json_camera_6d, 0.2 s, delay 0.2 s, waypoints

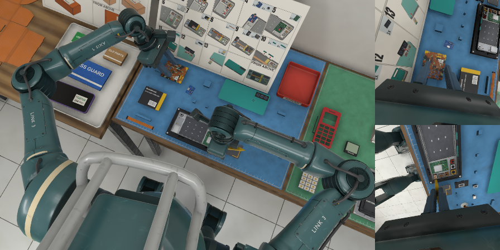R 103 61 904, 10 32 94, 40 -88 26, 7. L -55 -186 996, 46 45 76, -41 87 -27, 36. Base. Camera 949, -1 -29 -96
{"right": {"position": [0.103, 0.061, 0.904], "rotation": [-0.912, -0.349, 0.214, 0.398, -0.880, 0.261], "gripper": 0.007}, "left": {"position": [-0.055, -0.186, 0.996], "rotation": [0.787, 0.187, -0.588, -0.406, 0.874, -0.266], "gripper": 0.036}, "base": [0.000, 0.000, 0.000]}

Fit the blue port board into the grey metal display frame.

{"right": {"position": [0.104, 0.061, 0.905], "rotation": [-0.914, -0.351, 0.203, 0.396, -0.880, 0.263], "gripper": 0.000}, "left": {"position": [-0.022, -0.155, 0.987], "rotation": [0.840, 0.359, -0.408, -0.480, 0.841, -0.247], "gripper": 0.036}, "base": [0.000, 0.000, 0.000]}
